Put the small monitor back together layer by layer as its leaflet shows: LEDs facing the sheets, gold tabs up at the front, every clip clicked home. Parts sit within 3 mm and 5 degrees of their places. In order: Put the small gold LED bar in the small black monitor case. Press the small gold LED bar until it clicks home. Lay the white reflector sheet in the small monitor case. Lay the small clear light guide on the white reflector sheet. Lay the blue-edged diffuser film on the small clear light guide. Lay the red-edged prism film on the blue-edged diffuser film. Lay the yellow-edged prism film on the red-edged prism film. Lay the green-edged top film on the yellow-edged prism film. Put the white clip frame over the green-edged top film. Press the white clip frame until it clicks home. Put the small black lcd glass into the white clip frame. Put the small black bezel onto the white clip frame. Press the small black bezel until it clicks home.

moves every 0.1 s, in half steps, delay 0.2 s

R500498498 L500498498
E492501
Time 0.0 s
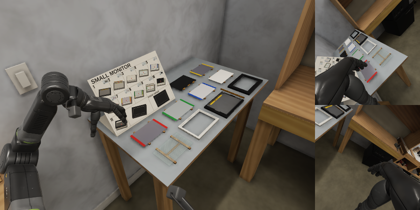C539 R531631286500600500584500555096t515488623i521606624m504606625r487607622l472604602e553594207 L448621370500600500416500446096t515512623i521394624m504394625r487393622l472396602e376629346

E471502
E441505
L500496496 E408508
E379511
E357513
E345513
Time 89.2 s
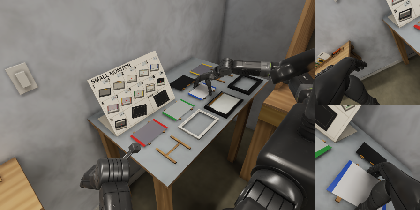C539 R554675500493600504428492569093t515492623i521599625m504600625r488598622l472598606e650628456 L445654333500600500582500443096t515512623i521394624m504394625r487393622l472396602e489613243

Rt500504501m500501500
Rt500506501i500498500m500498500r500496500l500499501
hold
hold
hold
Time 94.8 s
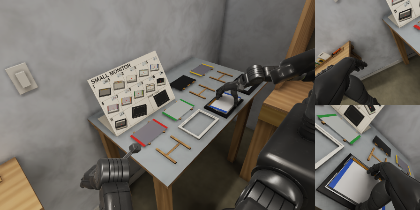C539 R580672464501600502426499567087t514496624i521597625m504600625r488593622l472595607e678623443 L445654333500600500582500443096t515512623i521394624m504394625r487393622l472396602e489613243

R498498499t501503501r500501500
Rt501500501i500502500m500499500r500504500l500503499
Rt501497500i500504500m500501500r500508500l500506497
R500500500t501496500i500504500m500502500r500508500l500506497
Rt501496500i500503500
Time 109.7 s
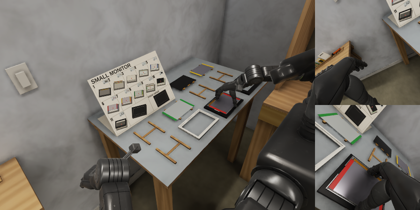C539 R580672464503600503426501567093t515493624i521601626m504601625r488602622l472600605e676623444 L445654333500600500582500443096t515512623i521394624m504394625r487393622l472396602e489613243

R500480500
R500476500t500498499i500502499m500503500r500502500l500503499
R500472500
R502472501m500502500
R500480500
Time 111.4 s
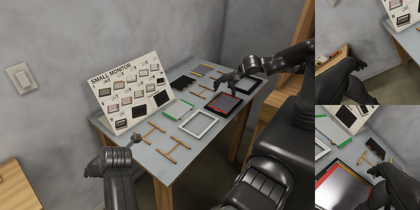C539 R579665481503600503425500566096t515491623i521599626m504604625r488603622l472603603e674622465 L445654348500600500583500444096t515512623i521394624m504394625r487393622l472396602e490612262

B509491501
hold
hold
hold
hold
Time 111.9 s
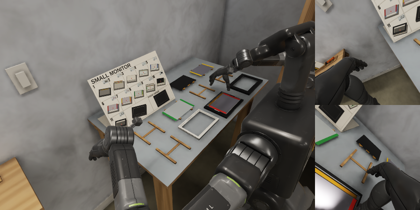C539 R577664491503600503425500566096t515491623i521599626m504604625r488603622l472603603e674622473 L445654358500600501583500444096t515512623i521394624m504394625r487393622l472396602e490614269

hold
hold
hold
hold
R498492525t501499500i500505498m500501500r500502500l500501500
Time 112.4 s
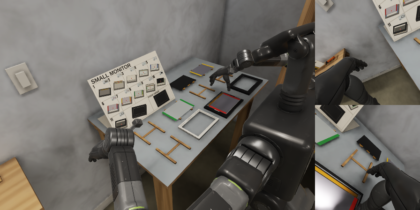C539 R577665491503600503425500566096t515491623i521599626m504604625r488603622l472603603e673622473 L445654358500600500583500444096t515512623i521394624m504394625r487393622l472396602e490613269

R493486556t501496499i500508497m500504499r500505499l500503498
R487486588501502503500r500504499
R485490605500502504500t500497499
R483494617502502505500m500501500
R483496617502502505500
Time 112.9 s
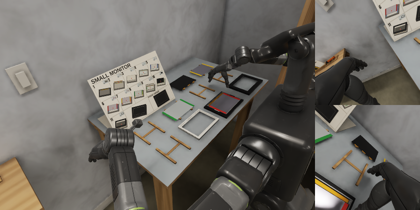C539 R575663506502600503425500566096t515487623i521602625m504607624r487608621l473602603e670623475 L445654358500600500583500444096t515512623i521394624m504394625r487393622l472396602e490613269

R484498615502502505500
R483500617502502505500
R483504617502502505500
R484508615502502505500e439504525
R484512615502502505500
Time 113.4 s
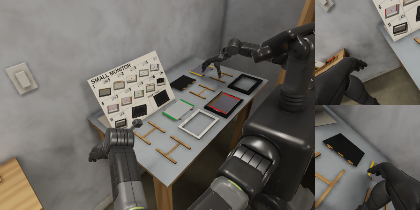C539 R570663535498600503426496567096t515486622i521603625m504608625r487608621l473602603e658625481 L445654358500600500583500444096t515512623i521394624m504394625r487393622l472396602e490613269

R483512613504502506500
R484518602
R488524587503502503500
R491528560
R497528536
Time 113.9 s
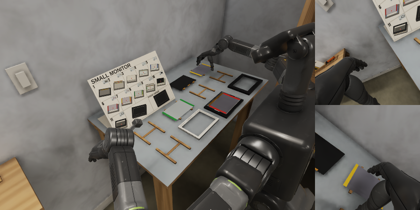C539 R566667562494600504427493568096t515486622i521603625m504608625r487608621l473602603e639627486 L445654358500600500583500444096t515512623i521394624m504394625r487393622l472396602e490613269

R498518514
R500504504502502501500
hold
hold
hold
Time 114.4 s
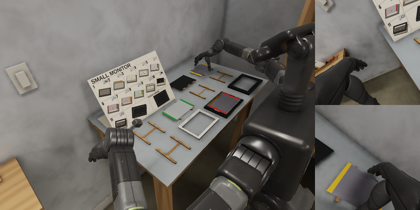C539 R565671567493600504428492569096t515486622i521603625m504608625r487608621l473603603e633629487 L445654358500600500583500444096t515512623i521394624m504394625r487393622l472396602e490614269

hold
hold
hold
R503496497
hold
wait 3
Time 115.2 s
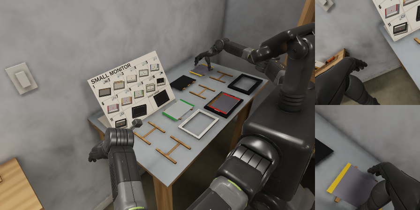C539 R565671566493600504428492569096t515486622i521603625m504608625r487608621l473603603e634629487 L445654358500600500583500444096t515512623i521394624m504394625r487393622l472396602e490613269

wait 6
R500502500
R500506500
R500508500
R502508501
R502508501
R503508499
R501506498
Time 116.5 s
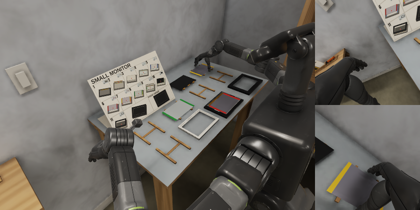C539 R565674567493600504428492569096t515486622i521603625m504608625r487608621l473604603e633630487 L445654358500600500583500444096t515512623i521394624m504394625r487393622l472396602e490613269

R501506498
hold
R503502499
hold
R503500499
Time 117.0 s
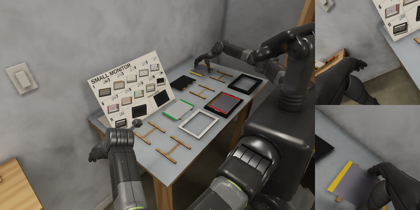C539 R565675567493600504428492569096t515486622i521603625m504608625r487608621l472604602e633631487 L445654358500600500583500444096t515512623i521394624m504394625r487393622l472396602e490613269

R501500498
R501502498
R501500498500498500500
R501498498500500500500t500510502i500498500m500497500r500497501l500497502
Rt500512502i500493500m500492500r500492501l500493504
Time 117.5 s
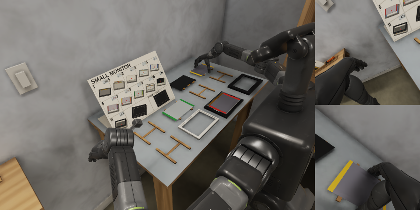C539 R565676567494600504428492569096t515486622i521603625m504608625r487608621l472604602e632631487 L445654358500600500583500444096t515512623i521394624m504394625r487393622l472396602e490613269

Rt500511502i500490500m500489501r500488500l500491505
Rt500504501i501503499m500493501r500489500l500496502
Rt500505501i500501500m500499500r500496500l500498501
Rt500507501i500500501m500499500r500499500
hold
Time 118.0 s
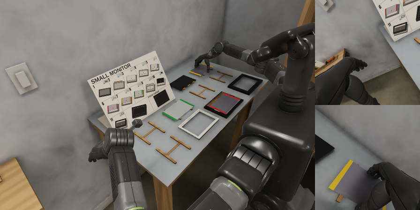C539 R565675567493600505428492569090t515495624i521600625m504600625r488595622l472596607e633631487 L445654358500600500583500444096t515512623i521394624m504394625r487393622l472396602e490613269

R502500501502500501500r500499500
R503500499503500503500i500497500
R503498499505500504500
R503496499505500504500
R502492501
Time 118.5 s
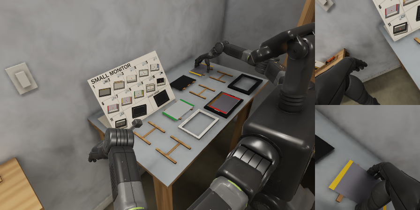C539 R565675567492599506428490569088t515496624i521598626m504600625r488594622l472595607e634631487 L445654358500600500583500444096t515512623i521394624m504394625r487393622l472396602e490613269

R502488501
R500478500
R501472498
R502466496
R503464499
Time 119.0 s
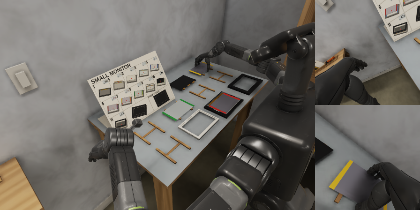C539 R565672567491599507428488569087t515497624i521598626m504601625r488594622l472595607e635630487 L445654358500600500583500444096t515512623i521394624m504394625r487393622l472396602e490613269

R503470499
R501484498
hold
hold
hold
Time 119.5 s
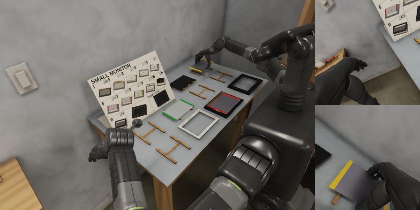C539 R565667567491599507428488569087t515497624i521598626m504601625r488594622l472595607e635628487 L445654358500600500583500444096t515512623i521394624m504394625r487393622l472396602e490613269

R497492472500498500500e522492494 Le503480499
R492486444500496500500e543490493
R483484414500494500500e557490490
R478494396498492499500
R472494385497488497500
R472494385497486497500
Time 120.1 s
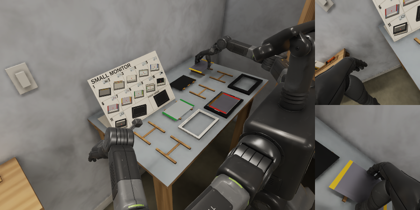C539 R562665552491599507426488566087t515497624i521598626m504601625r488594622l472595607e645627485 L445654358500600500583500444096t515512623i521394624m504394625r487393622l472396602e491611269

R472496385495486496500
R472496385495484496500
R474496386497484497500
R472498385497484497500e510494498
R472500385497484497500e500496500
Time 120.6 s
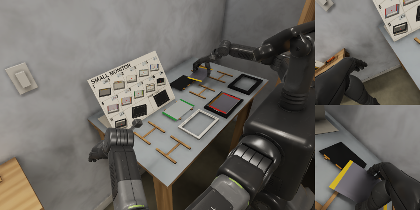C539 R555664523494600504418492556087t515497624i521598626m504601625r488594622l472595607e653626483 L445654358500600500583500444096t515512623i521394624m504394625r487393622l472396602e491611269

R472500385497484497500e495496502
R473500383497486497500
R474502386497486497500
R473502388497488497500
R475502393497490497500
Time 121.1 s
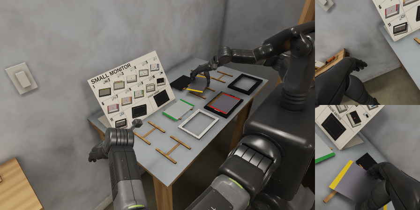C539 R549665494496600502411496546087t515497624i521598626m504601625r488594622l472595607e651626483 L445654358500600500583500444096t515512623i521394624m504394625r487393622l472396602e491610269

R478502405499492497500
R484502427499494497500
R491500457
hold
hold
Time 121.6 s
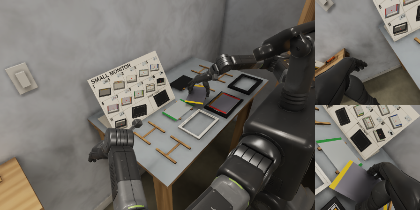C539 R544666474498600501408498540087t515497624i521598626m504601625r488594622l472595607e643628485 L445654358500600500583500444096t515512623i521394624m504394625r487393622l472396602e491610269

hold
hold
hold
R501500503
hold
hold
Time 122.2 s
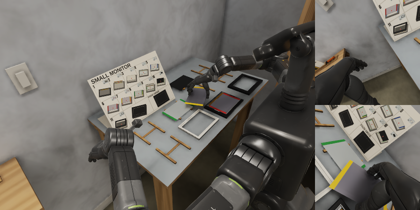C539 R544665473498600501408498540087t515497624i521598626m504601625r488594622l472595607e643628485 L445654358500600500583500444096t515512623i521394624m504394625r487393622l472396602e491611269

hold
B500500499
B500500491
B500499475
B500498457
B499498443
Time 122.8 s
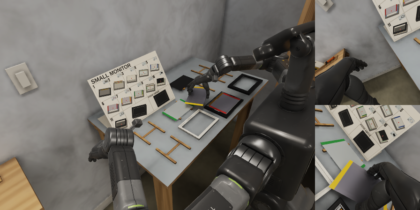C539 R546666474499600501409498541087t515497624i521598626m504601625r488594622l472595607e647628484 L445654360500600500582500443096t515512623i521394624m504394625r487393622l472396602e488611272

B499498435
B499498432
B500498434
B500498442
B500498455
